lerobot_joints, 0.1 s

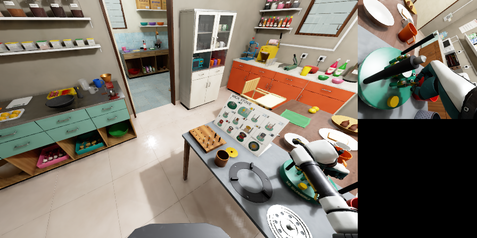R joints 9 52 75 7 -89 64, 335 -695 145, -28 -11 -95, 17 -98 6, 1, tips 15 34 123, 17 56 125, 7 45 62, -10 43 56, -22 42 51. Torso joints 413. Base. Head -1 39. Camera 79 -7 727, 77 -1 -63, -2 -100 0
{"j1.pos": 9.3, "j2.pos": 51.9, "j3.pos": 75.3, "j4.pos": 7.2, "j5.pos": -88.7, "j6.pos": 64.0, "grip.pos": 1, "thumb_x.pos": 15.3, "thumb_y.pos": 34.3, "thumb_z.pos": 123.5, "index_x.pos": 16.5, "index_y.pos": 55.9, "index_z.pos": 124.9, "middle_x.pos": 6.9, "middle_y.pos": 44.9, "middle_z.pos": 62.5, "ring_x.pos": -9.9, "ring_y.pos": 43.0, "ring_z.pos": 56.2, "little_x.pos": -21.8, "little_y.pos": 41.7, "little_z.pos": 50.6, "t1.pos": 413.4, "forward.pos": 0.0, "left.pos": 0.0, "turn_left.pos": 0.0, "pan.pos": -0.9, "tilt.pos": 39.0}

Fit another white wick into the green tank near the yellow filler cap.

{"j1.pos": 9.8, "j2.pos": 49.3, "j3.pos": 71.8, "j4.pos": 4.8, "j5.pos": -85.5, "j6.pos": 64.0, "grip.pos": 0, "thumb_x.pos": 17.1, "thumb_y.pos": 44.2, "thumb_z.pos": 120.5, "index_x.pos": 18.0, "index_y.pos": 46.5, "index_z.pos": 121.4, "middle_x.pos": 6.8, "middle_y.pos": 44.8, "middle_z.pos": 63.2, "ring_x.pos": -10.1, "ring_y.pos": 42.5, "ring_z.pos": 55.9, "little_x.pos": -21.4, "little_y.pos": 41.7, "little_z.pos": 50.6, "t1.pos": 413.3, "forward.pos": -0.1, "left.pos": -0.1, "turn_left.pos": 0.0, "pan.pos": -0.9, "tilt.pos": 39.0}
